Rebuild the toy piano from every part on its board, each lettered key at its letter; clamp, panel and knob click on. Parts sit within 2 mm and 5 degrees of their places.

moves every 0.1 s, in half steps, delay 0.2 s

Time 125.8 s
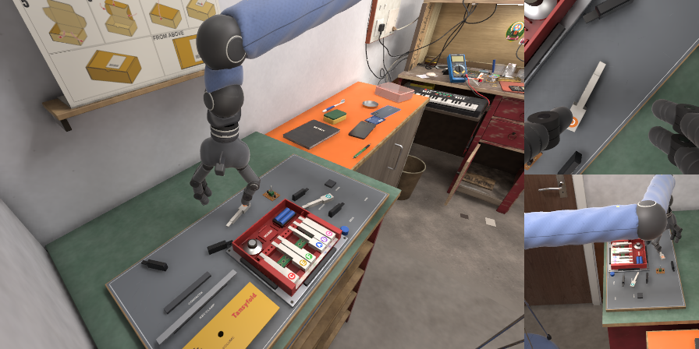C537 R470610379488599501401488510079t500449676i515550678m485550678e568495433

hold
R503498496500492500500t500504499i500496499m500496499
R505498497500482500500t500510491i500488488m500488488
R505496497500464498500t500512487i500488487m500488487
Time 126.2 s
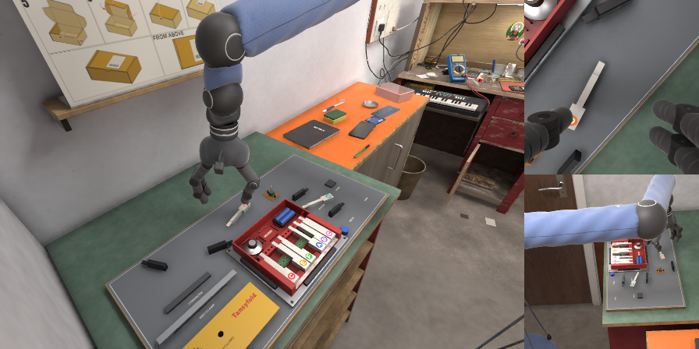C537 R470610379488599501401488509079t500449676i515550678m485550678e568494433

R505496495500448498500t500512485i500488485m500488485
R505496493501428496500t500510490i500489492m500489492e498484498
R507498493501414496500t500506495i500490496m500490496e494474491
R508496491501406496500i500491499m500490499
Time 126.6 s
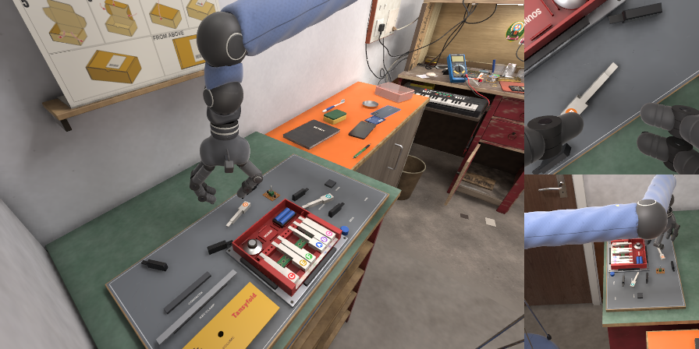C537 R471610379489599498403489479047t500464661i515534662m485534662e568493434

R508496491503404496500t500502500i500488499m500488499
R508494491503402496500t500505501i500494500m500495500e480472474
R508496491503402496500t500506500i500495500m500495500e481466472
R508496491504402499500t500511500i500497500m500497500e479470470
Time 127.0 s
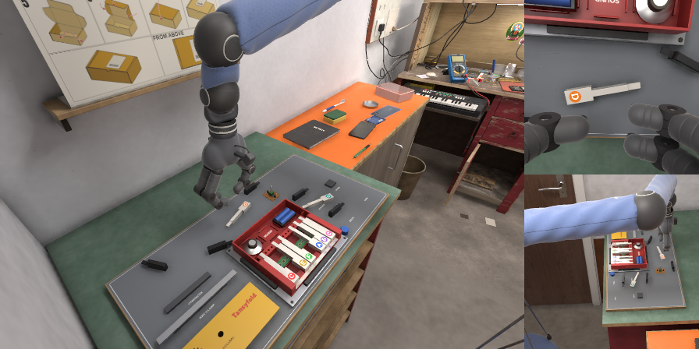C537 R472610377495600494438493422029t500469658i515521660m485521660e566488431

R510498490504402499500t500502499i500497499m500497499e479468468
R510496490504404501500t500501500i500498500m500499500e481464468
R510496492504404501500t500504500
R508500489504404501500
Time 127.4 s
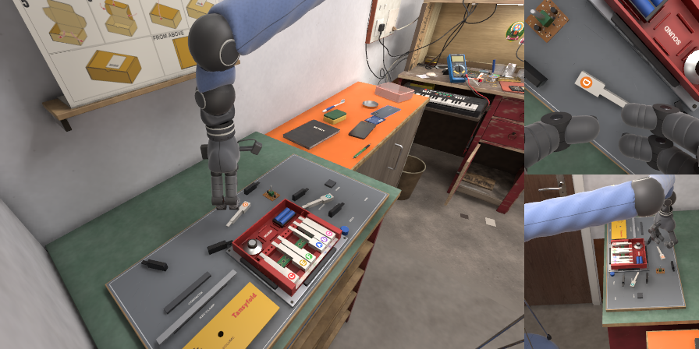C537 R474610376500600496506496400018t500477658i515517660m485517660e563480426

R510508492504408503500t500503499i500498499m500497499
R508520491504420503500t500506496i500494497m500494497e490512490
R507530493502438502500t500501500i500501500m500500501e492528499
R507530495502460500500i500502501m500502501e494530501
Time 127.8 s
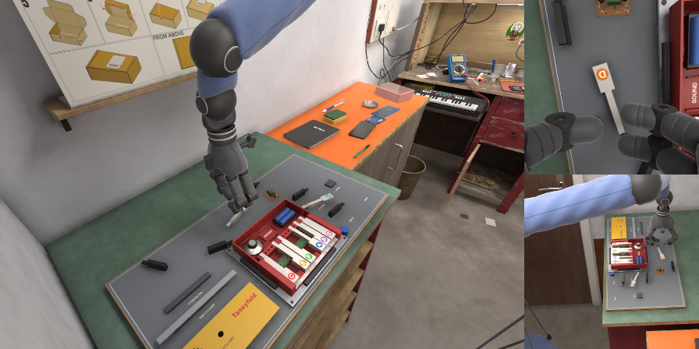C537 R475611374501600499567499426012t500481658i515516660m485516660e560473420

R505516497502476502500e497526504
R503508496500488500500e499528506
R502502498500494500500e499528506
hold
